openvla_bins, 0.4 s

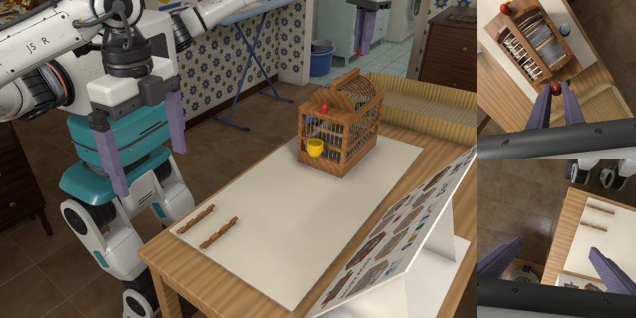R -144 11 633, 5 83 55, 54 -49 69, 128. L 353 -316 1089, 4 84 55, -38 -49 78, 20. Base. Camera 670, -5 -83 -55

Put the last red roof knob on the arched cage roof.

128 128 128 128 128 128 255 141 153 155 128 123 124 0 128 128 128
